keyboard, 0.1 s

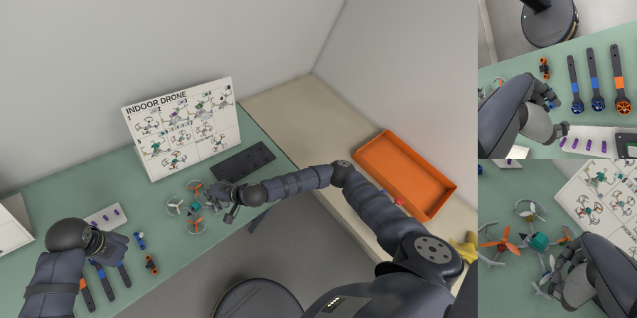R 39 816 335, -9 100 -3, -81 -6 58, 0, tips 18 36 106, 19 53 108, 6 45 62, -10 42 56, -22 42 51. L -260 723 146, -44 82 37, -78 -55 31, 16, tips 15 -25 124, 15 -69 126, 7 -43 74, -10 -40 66, -21 -39 59. Base. Camera 845, 14 83 55, 99 -16 0

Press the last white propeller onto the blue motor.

R> f1 L> x1
